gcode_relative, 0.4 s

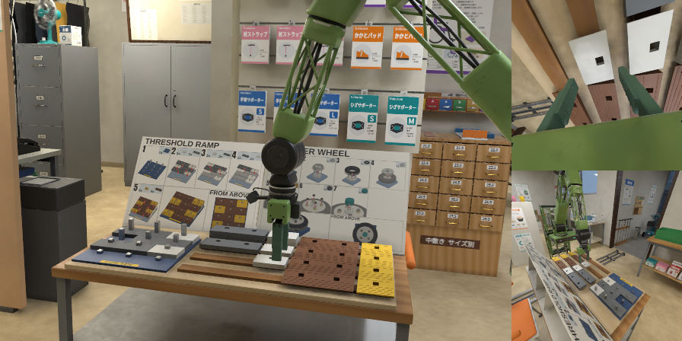R 710 -69 53, 0 0 -100, 1 -100 0, 70. Base. Camera 491 1097 478, 23 -95 -19, -97 -24 3

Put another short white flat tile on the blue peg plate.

G91 G1 X0.8 Y-0.4 Z-7.5
